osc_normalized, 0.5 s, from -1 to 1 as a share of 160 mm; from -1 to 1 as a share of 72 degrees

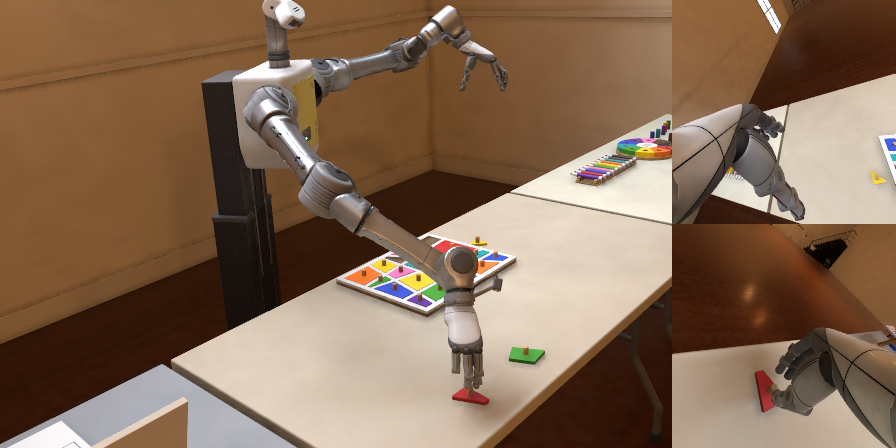R 653 -715 54, 0 0 -100, 18 -98 0, 24, tips 15 30 134, 26 71 135, 7 71 135, -11 43 71. L 625 263 477, 0 0 -100, -100 0 0, 104, tips 9 10 133, 25 -112 135, 7 -113 135, -11 -113 131. Base. Camera 740 -1995 892, -25 90 -35, 97 24 -7

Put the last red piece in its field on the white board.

[-0.001, 0.004, -0.101, 0.000, 0.000, 0.000, 0.68, 0.005, 0.026, 0.000, 0.000, -0.026, -0.001, 0.000, -0.025, 0.000, 0.000, 0.000, 0.000, 0.000, 0.000, 0.000, 0.000, 0.000, 0.000, -1.00, 0.000, 0.000, 0.000, 0.000, 0.000, 0.000, 0.000, 0.000, 0.000, 0.000, 0.000, 0.000, 0.000, 0.000, 0.000]
